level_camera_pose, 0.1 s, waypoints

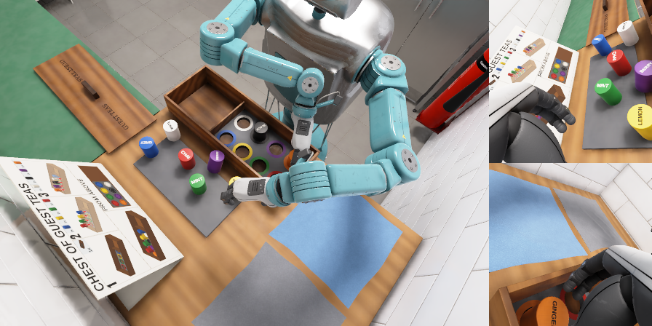R 191 746 399, 4 100 3, -21 4 -98, 50, tips 15 14 124, 21 79 126, 4 79 125. L 31 654 213, 0 100 0, 99 0 -13, 65, tips 15 -7 124, 21 -87 125, 4 -87 125. Base. Camera 844, 3 90 43, 100 -3 0
R548687350504600503479504402050t500500500i500500500m500500500 L508664303500600500599500487065t500500500i500500500m500500500 B500500500

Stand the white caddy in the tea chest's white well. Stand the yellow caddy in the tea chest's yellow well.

R543680352505600502479503402053t500498500i500502500m500502500 L507664306500600500599500487065t500499500i500501500m500501500
